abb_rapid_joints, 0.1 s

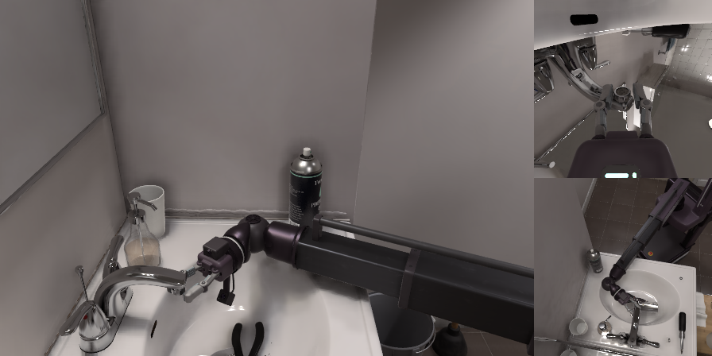R joints -21 175 171 -91 80 90, 782 493 920, -19 98 -1, -98 -19 0, 28. Torso joints 423. Camera 272 774 1423, 65 -60 -46, -68 -73 0
MoveAbsJ [-21.4,174.8,171.3,-90.7,79.6,90.3], vmax, fine, tool0;
g_MoveTo 28.0;
Set_torso [423.1];

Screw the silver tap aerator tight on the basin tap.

MoveAbsJ [-21.3,171.4,167.8,-89.9,79.6,90.0], vmax, fine, tool0;
